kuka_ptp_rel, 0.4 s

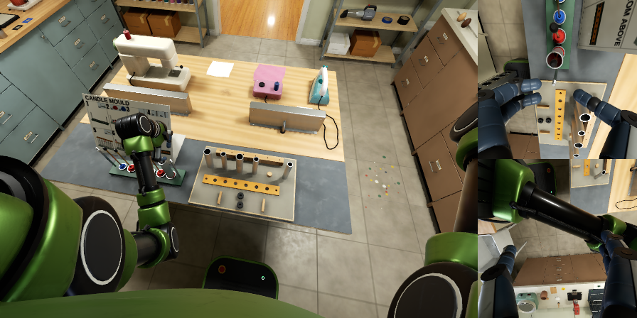R joints 29 79 128 20 115 -14, 234 -342 1587, 0 0 -100, 100 0 0, 126, tips 0 -75 146, 12 74 147, -12 74 147. L joints 26 6 116 17 -89 156, 487 383 1073, -6 0 -100, 100 -7 -6, 43, tips 0 31 129, 12 -30 131, -12 -29 131. Torso joints 779. Base. Head 10 59. Camera 101 12 1769, 51 9 -86, 18 -98 0

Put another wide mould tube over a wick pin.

R: PTP_REL {A1 -0.05, A2 0.02, A3 0.02, A4 -0.03, A5 -0.04, A6 0.02}
L: PTP_REL {A1 -13.37, A2 0.07, A3 -0.50, A4 -2.29, A5 1.88, A6 3.51}
